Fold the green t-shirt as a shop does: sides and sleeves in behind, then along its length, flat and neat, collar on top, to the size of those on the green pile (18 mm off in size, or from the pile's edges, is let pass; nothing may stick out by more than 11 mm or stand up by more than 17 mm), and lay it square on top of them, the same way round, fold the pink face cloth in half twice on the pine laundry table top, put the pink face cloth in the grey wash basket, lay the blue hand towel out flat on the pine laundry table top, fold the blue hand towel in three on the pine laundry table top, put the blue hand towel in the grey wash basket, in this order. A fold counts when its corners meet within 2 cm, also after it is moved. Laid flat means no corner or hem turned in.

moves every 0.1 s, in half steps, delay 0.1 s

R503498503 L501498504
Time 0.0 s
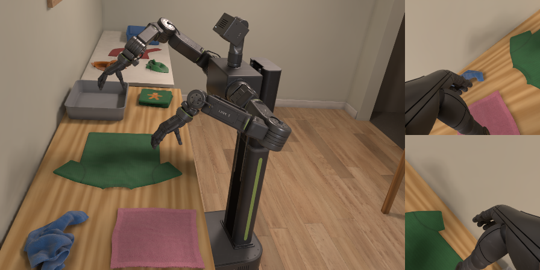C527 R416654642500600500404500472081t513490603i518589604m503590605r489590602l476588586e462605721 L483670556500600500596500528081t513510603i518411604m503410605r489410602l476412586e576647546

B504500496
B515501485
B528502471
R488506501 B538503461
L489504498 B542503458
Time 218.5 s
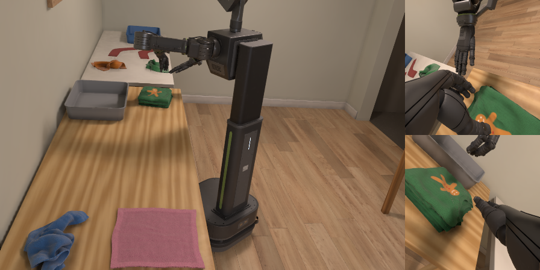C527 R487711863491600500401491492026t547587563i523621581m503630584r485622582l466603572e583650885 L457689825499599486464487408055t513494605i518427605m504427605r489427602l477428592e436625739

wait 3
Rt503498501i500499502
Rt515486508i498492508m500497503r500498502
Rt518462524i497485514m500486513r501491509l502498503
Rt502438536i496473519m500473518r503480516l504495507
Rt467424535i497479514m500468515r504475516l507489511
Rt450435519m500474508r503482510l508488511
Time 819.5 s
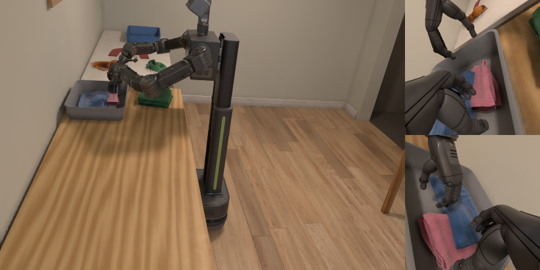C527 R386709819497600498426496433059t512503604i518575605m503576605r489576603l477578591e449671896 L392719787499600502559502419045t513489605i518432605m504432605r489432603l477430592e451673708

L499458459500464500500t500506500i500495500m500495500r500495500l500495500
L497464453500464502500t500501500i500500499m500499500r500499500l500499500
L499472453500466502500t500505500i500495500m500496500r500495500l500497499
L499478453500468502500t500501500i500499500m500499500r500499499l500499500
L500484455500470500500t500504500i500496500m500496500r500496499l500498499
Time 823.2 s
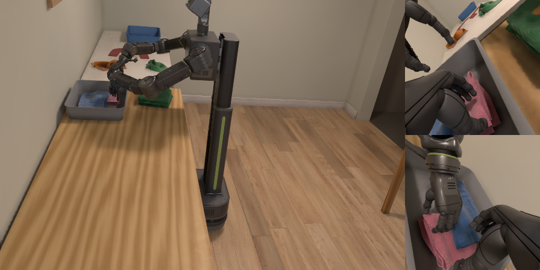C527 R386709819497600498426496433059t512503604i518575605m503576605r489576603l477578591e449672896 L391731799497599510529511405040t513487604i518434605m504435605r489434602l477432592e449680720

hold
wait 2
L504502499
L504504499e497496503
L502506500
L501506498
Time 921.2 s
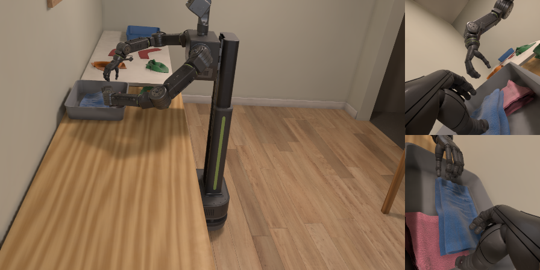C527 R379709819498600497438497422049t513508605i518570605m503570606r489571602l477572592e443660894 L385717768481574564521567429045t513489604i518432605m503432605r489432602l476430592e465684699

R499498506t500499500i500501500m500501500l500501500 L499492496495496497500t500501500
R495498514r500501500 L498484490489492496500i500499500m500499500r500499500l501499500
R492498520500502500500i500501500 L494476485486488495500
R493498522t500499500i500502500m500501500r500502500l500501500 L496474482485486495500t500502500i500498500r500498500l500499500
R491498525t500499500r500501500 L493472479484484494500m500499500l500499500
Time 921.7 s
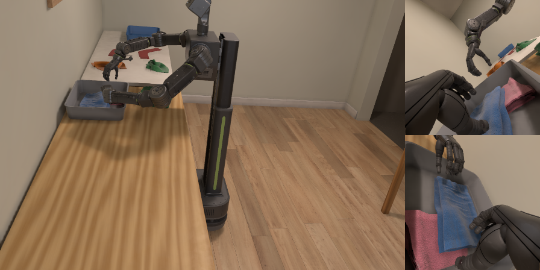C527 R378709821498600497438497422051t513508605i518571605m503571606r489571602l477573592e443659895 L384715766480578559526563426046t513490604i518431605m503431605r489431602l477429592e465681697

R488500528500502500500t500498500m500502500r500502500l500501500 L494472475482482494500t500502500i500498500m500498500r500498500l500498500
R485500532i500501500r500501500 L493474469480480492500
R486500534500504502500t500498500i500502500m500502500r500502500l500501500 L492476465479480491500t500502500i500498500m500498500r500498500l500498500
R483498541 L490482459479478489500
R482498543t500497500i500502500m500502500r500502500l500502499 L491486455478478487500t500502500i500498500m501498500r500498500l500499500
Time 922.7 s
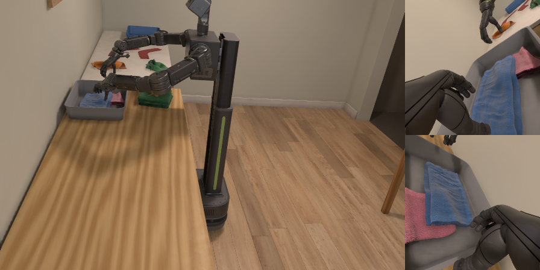C527 R370709838498600497435496425061t513503605i518576606m503576606r489576602l477577591e447658899 L380709747481595525559532426056t513495604i518426605m503426605r489426602l477424592e465658684

R481502552500504500500t500498500i500502500m500502500r500502500l500503499 L496500429482474484500
R483502549 L497500429484476485500t500503500i500497500m500497500r500497500l500495498
R484502547t500498500i500502500m500502500r500502500 L498502433487478487500
R485502543502502501500 L499502436489480488500t500503500i500497500m500497500r500497500l500497499
R487500540t500498500i500502500m500502500r500502500l500502499 L498504441489482488500
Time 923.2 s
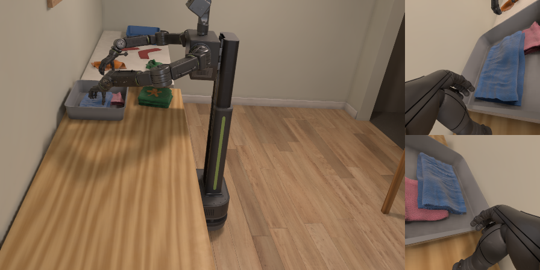C527 R366710850498600497433496426066t512500605i518578606m503579606r489579602l477580590e448659900 L379709731489599510575515436064t513499604i518422605m503422605r489422602l477422591e466650682

R488500536500504500500 L499504445491484488500t500503500i500498500m500498500r500498500l499497499
R489500533 L501504451491486490500
R493500522500502500500 L500500467494490493500m500499500
L502498483
L503498495
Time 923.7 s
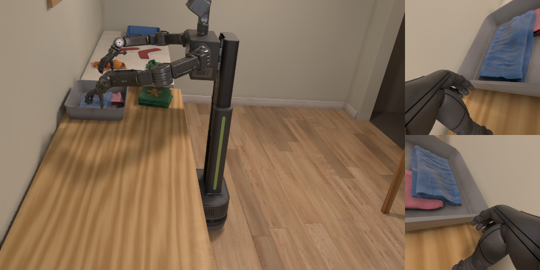C527 R363711858498600497432496427070t512498605i518580606m503581606r489581602l477580590e448659900 L378710719497600503583504445070t512502604i518420605m503420605r489420602l476419589e467648681

hold
hold
hold
R516490498500504502500t500499500i500501500m500501500r500501500 L515490501500496502500i500499500m500499500r500498500l500499499e505486495
R528480497499510502500t500498500i500502500m500502500r500502500l499503499 L527482502501490504500t500502500i500498500m500498500r500497500l500498499
R543472498497516505500 L541472500501486504500m500498500
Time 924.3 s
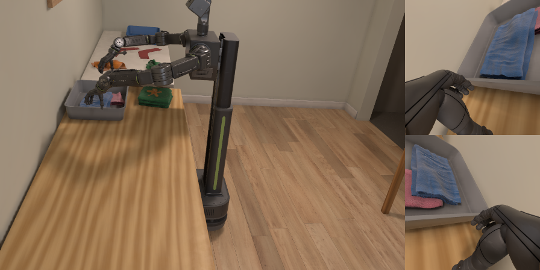C527 R363710858498600498431497427071t512498605i518581606m503581606r489581602l477580590e449659901 L379710718497600502584503446070t512502604i518419605m503420605r489419602l476419589e467647680

R549468499497518505500t500497500i500503500m500503500r500503500l500503498 L549468501501484506500i500498500m500498500
R557464497495520505500t500498500l500502499 L557464499503480505500t500502500i499498500m500498500r500498500l500497499
R561460496495522505500t500497500i500503500m500503500r500503500l500503499 L562462500504478507500i499498500m500497500
R567456494495524505500l500502499 L566456501504476507500t500503500i500498500m500497500r500497500l500497498
R568454494496524507500t500498499i500502499m500503499r500503500l500502499 L570454500504476507500l500498499
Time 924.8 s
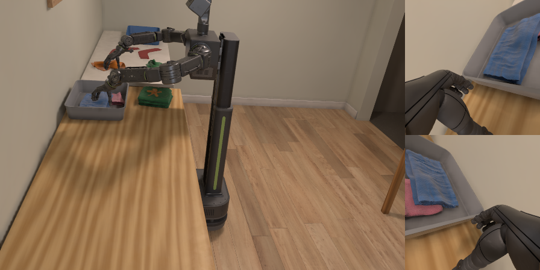C527 R373703857493600496422492438079t512494604i518585605m503584606r489585602l476585588e459654910 L389703718492600503590508458077t512506604i517416605m503416605r489416602l477417588e478642674

R569454496496524507500m500502500 L570454500504474507500t500502500i500498500m500497500r500497500l500497499
R567456494495524505500t500497499i500502499m500503500r500503500l500503498 L566458501504476507500t500502500i500498500
R561462496495522505500l500502499 L560462500503478505500i500498499m500497500r501498500l500499499
R552466496495520505500t500499500m501500500r501500500l500501500 L553466500503480505500t500502499i500497499r501498500l500498499
R547470497495516503500t500499500i500502500m500501500r501501500l499502499 L547470499501482504500m500498500
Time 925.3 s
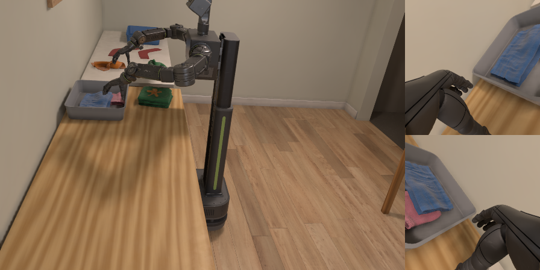C527 R388693856486599495412485455081t512490603i518588604m503588605r489589602l477586587e471648918 L404693718485599503596515476081t512509604i518413605m503412605r489412602l477415587e494641668

R538474497497514503500 L539474501501486504500r500499500
R526484498 L525484502500492502500
R512492499m500501500
hold
hold
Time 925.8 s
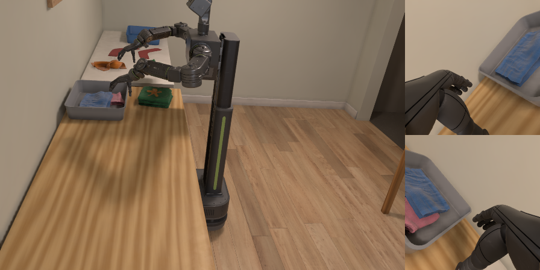C527 R395689855483598494409482463081t512489603i518590604m503589605r490590602l476588586e477646920 L411688718482598502597518486081t512510603i518410604m503410605r490410602l477412586e501641666

hold
L504498499
hold
hold
hold
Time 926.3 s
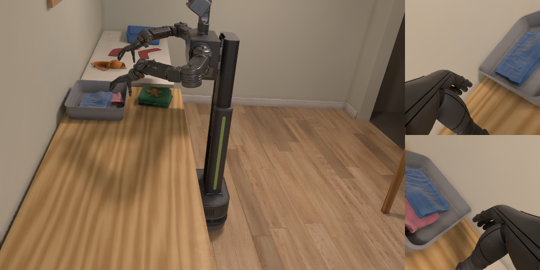C527 R395688855484598494409483463081t512490603i518589604m503590605r490590602l476588586e477646920 L411688718483598502597517486081t512510603i518410604m503410605r490410602l477412586e501641666

hold
hold
hold
hold
hold
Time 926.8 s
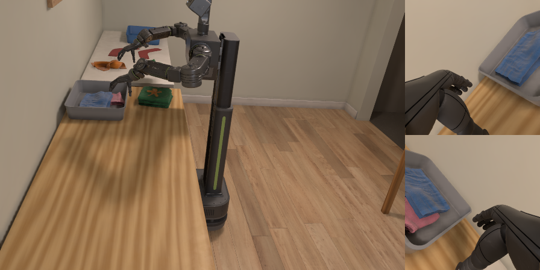C527 R395689855484598494409483463081t512490603i518589604m503590605r490590602l476588586e477646920 L411689718483598502597517486081t512510603i518410604m503410605r490410602l477412586e501641666

hold
hold
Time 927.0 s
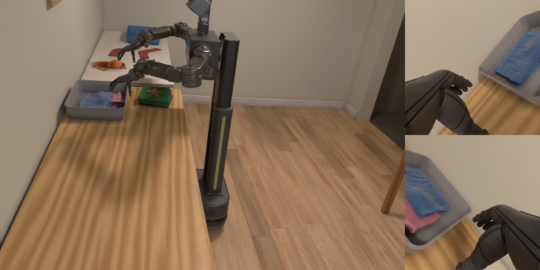C527 R395689855484598494409483463081t512490603i518589604m503590605r490590602l476588586e477646920 L411688718483598502597517486081t512510603i518410604m503410605r490410602l477412586e501641666

hold
hold
hold
hold
hold
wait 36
done
